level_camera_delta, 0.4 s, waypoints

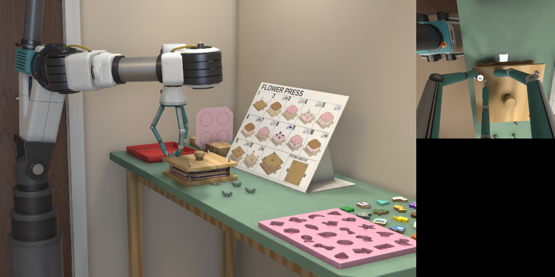R -103 443 2051, 0 100 0, 100 0 -9, 39, tips 0 -25 200, 23 13 199, -22 13 199. Base. Camera 518, 0 19 98, 100 0 0

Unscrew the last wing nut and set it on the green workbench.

R489500498500500500501t500499500i500500500m500500500 B500500500
